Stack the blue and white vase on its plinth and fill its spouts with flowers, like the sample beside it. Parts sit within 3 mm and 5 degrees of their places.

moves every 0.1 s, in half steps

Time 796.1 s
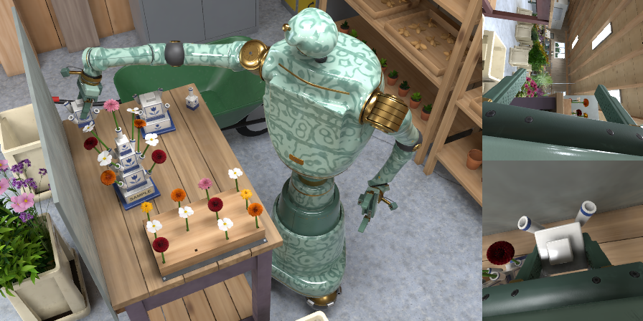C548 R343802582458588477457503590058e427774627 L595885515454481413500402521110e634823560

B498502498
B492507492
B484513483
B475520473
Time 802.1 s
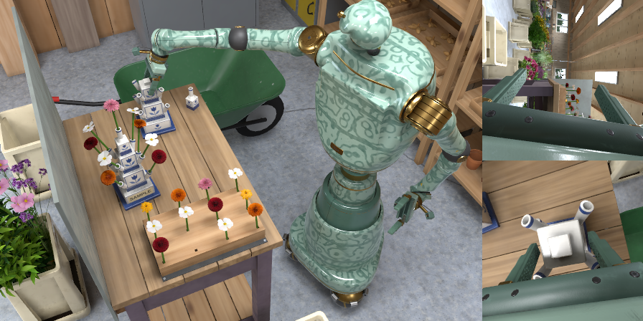C548 R395817631460591486465499594078e486779657 L622885513434481427505402520110e672823546

R530438511500504500500
R530456517500514500500
R530476523502524501490
R538496530503534499500
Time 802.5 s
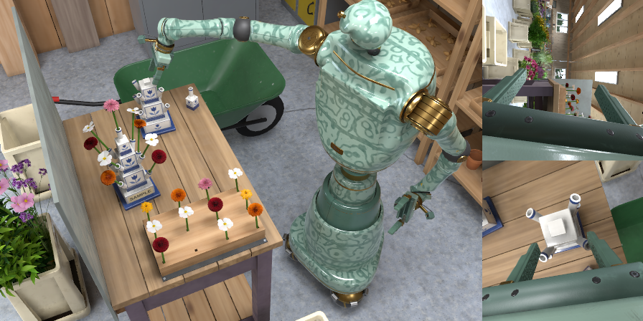C548 R402806634458590491474497597068e490774665 L623885513434481427505402520110e672823546

R545508535503538499500
R553518536503538499500
R559528536503538497500
R563540533503538497500
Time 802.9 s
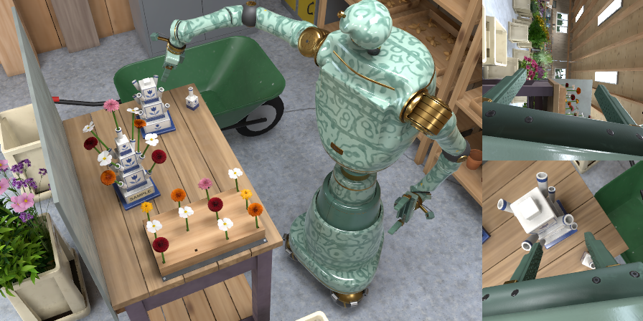C548 R412810642458590505502495600068e498764676 L623885513434481427505402520110e672823546

R564552529501538496500
R568562524499540496500
R570570523499540497500
R571576521498538499500
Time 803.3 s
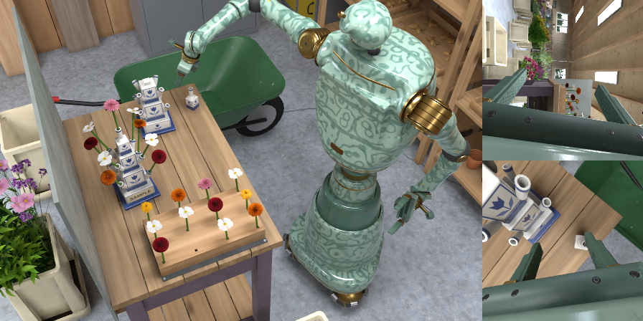C548 R426822647462591518531494595068e503752679 L623885513434481427505402520110e672823546

R565576519496538501500
R553570519495538502500
R538564518494534504500
R515552516496522505500
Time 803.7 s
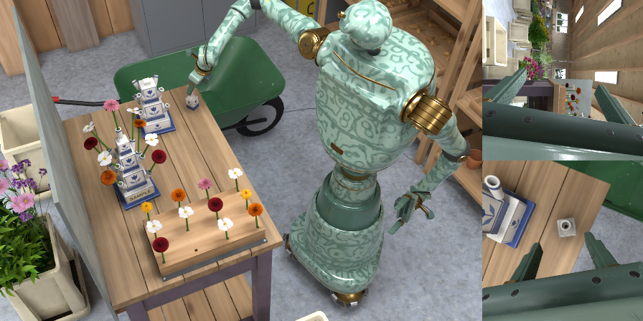C548 R438837652466591524555498584068e503751680 L623885513434481427505402520110e672823546

R498542512497512501500
R494526506
hold
hold
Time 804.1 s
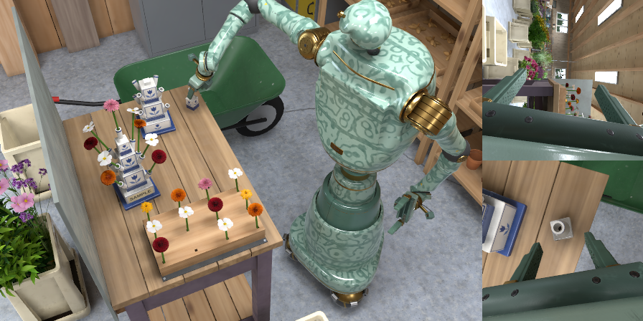C548 R437844653466591525559500581068e502755679 L622885513434481427505402520110e672823546

R500498500
hold
R492518506
R486540510501498503500
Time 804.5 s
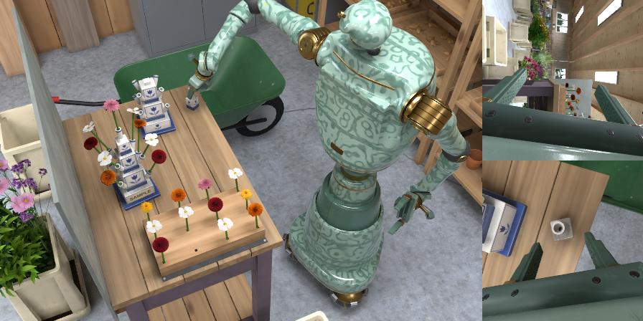C548 R437845654466591525559500581068e502756679 L623885513434481427505402520110e672823546

R479558516
R477566517499498502500
R479556516
R485538512
